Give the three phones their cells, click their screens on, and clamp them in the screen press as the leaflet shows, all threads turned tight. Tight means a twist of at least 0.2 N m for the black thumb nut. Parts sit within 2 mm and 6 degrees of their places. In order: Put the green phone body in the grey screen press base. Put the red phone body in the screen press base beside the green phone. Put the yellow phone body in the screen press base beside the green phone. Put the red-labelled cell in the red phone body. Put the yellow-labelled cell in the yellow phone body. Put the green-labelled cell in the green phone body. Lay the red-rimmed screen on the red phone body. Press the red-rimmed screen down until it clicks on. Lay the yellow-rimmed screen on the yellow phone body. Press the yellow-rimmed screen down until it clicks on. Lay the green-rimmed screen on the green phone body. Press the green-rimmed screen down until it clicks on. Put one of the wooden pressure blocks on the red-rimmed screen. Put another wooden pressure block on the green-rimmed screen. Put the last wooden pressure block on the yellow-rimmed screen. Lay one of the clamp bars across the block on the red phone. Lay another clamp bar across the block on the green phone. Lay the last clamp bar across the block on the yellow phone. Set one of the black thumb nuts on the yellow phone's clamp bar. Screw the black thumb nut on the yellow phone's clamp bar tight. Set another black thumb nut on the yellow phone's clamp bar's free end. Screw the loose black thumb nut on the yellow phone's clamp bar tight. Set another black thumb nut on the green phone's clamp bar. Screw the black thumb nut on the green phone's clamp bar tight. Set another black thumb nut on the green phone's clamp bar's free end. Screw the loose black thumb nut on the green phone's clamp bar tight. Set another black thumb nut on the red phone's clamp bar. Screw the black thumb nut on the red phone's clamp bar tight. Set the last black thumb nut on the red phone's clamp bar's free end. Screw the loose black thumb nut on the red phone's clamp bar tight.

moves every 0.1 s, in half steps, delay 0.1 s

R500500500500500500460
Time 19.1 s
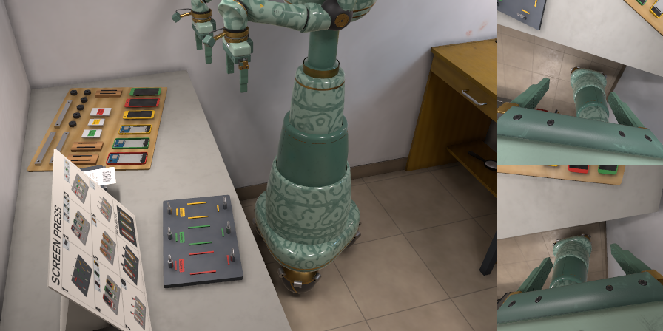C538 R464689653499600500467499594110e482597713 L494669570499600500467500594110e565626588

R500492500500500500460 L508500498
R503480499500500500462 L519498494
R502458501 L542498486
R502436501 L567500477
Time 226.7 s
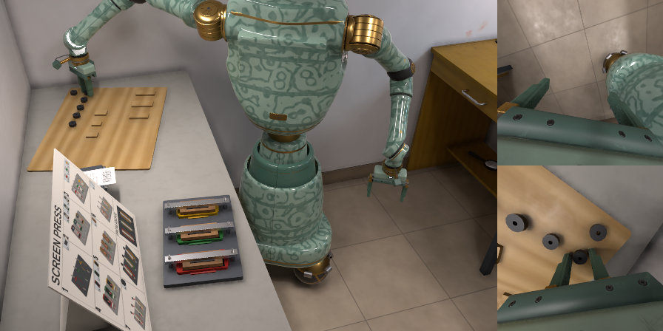C538 R350734666499600500428500569033e410639679 L631807597499600499403500524110e638699647

R500498500500500500486
hold
hold
hold
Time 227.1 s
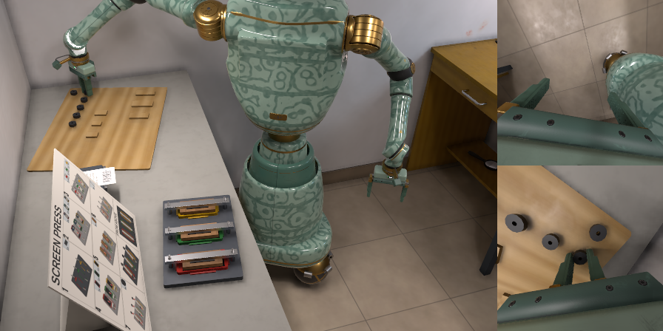C538 R350734666499600500428500569025e410639679 L631807597499600499403500524110e638699647

R502498501500500500491
R502494501
R500488500
R500484500
R500482500
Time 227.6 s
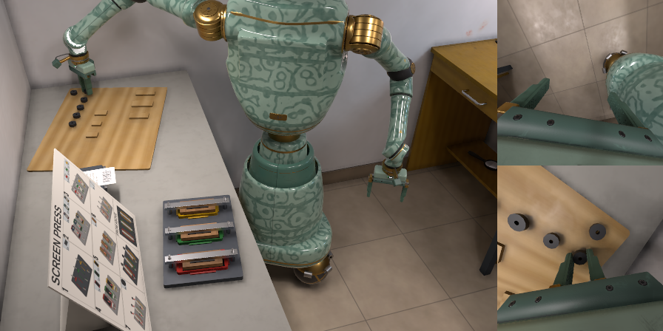C538 R350732666499600500428500569025e410639679 L631807597499600499403500524110e638699647

hold
hold
hold
R505486496500496500500
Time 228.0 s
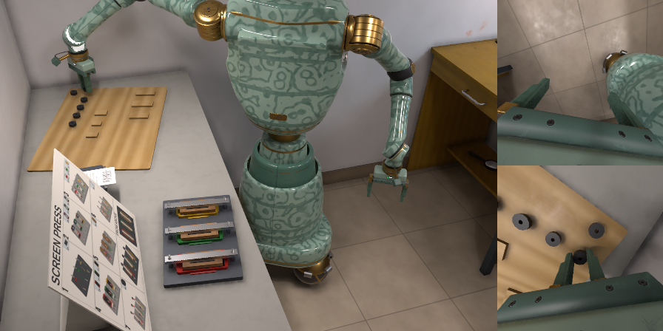C538 R350730666499600500428500569025e410637680 L631807597499600499403500524110e638699647

R512472486500490500500
R531462464500480500500
R551458439500470500500
R568462421501460498500e524466518
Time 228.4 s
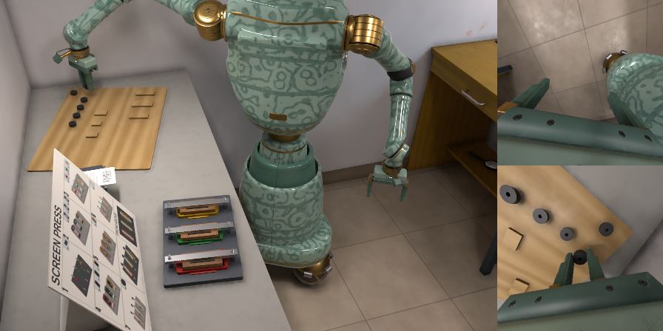C538 R356723659499600500419499558025e414631682 L631807597499600499403500524110e638699647

R577470410499450497500
R579478406499444497500
R581484405499440497500
R581488405498438499500
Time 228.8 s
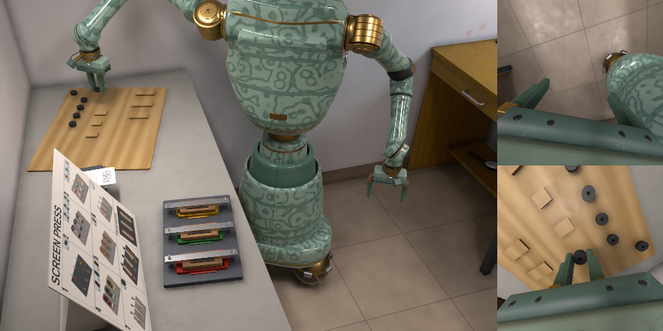C538 R372718639499600500403499523025e417626684 L631807597499600499403500524110e638699647

R580490407498434499500
R579492406499430497500e480514482
R578494408499430497500e473524474
R577496410498428499500e468526467
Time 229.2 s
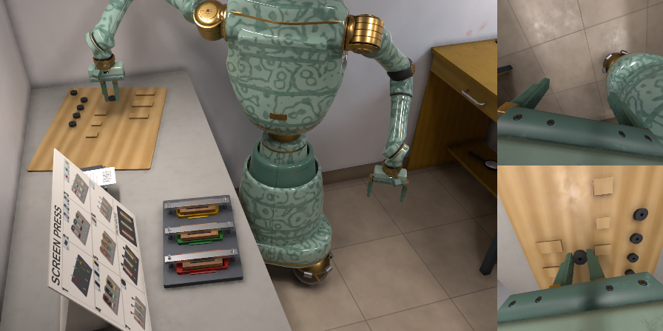C538 R387716622500600500402500479025e414627681 L631807597499600499403500524110e638699647

R576496411500428500500e462530457
R575496413501426498500e458536447
R572498414501426498500e457544440
R573500412498424499500
